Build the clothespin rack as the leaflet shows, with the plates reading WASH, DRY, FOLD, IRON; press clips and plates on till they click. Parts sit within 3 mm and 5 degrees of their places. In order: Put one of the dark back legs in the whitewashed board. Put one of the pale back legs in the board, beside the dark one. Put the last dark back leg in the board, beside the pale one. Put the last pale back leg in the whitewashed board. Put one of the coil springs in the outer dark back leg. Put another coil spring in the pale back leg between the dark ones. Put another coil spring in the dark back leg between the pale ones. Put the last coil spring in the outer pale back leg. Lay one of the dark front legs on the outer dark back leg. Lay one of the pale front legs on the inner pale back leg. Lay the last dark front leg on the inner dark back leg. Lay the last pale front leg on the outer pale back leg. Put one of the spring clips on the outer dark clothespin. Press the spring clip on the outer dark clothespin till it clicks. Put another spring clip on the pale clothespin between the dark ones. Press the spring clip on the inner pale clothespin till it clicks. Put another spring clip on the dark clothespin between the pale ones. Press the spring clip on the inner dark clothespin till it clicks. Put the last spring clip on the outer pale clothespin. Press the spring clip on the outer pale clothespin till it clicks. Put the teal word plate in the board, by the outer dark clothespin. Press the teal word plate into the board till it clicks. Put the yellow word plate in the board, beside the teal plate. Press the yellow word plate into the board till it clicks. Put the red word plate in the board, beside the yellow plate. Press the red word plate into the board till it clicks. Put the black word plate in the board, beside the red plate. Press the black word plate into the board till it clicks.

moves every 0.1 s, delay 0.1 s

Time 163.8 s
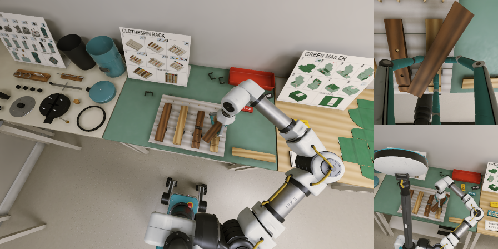C569 R538686316500600500582500443052t500462699i526515699m475515699e605625264

R445504501501467501500
R460507500501476501500e477503519
R477506500501486501500
hold
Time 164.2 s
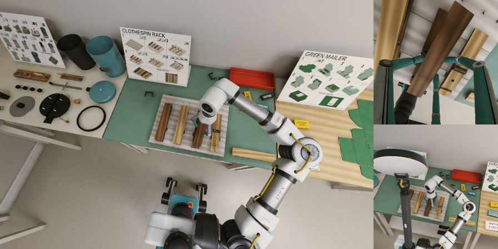C569 R522687316500600500597500474052t500462699i526515699m476515699e597625270

hold
hold
R499499499
hold
R499500498
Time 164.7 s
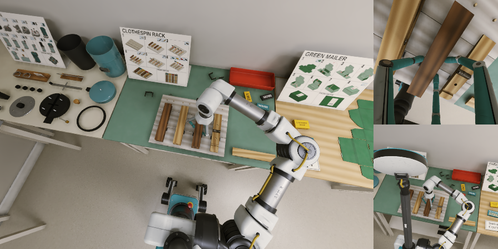C569 R519688316499600500598501479052t500462699i526515699m476515699e596625271

R499502497500501500500
R499503497
R499504498
R499505499
R499505499
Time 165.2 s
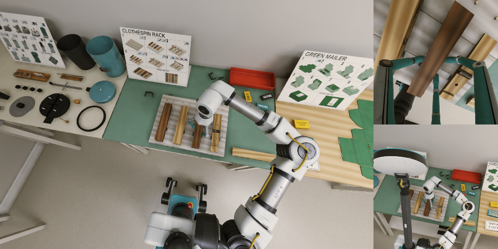C569 R519689316499600500598501479052t500462699i526515699m476515699e596626271

R499505499
R499505499
R499505499
R499505499
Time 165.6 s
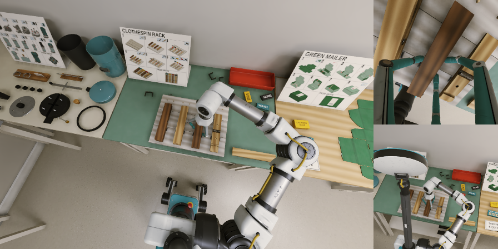C569 R519691316499600500598501478052t500462699i526515699m476515699e597627271

R499504499
hold
R499499499
hold
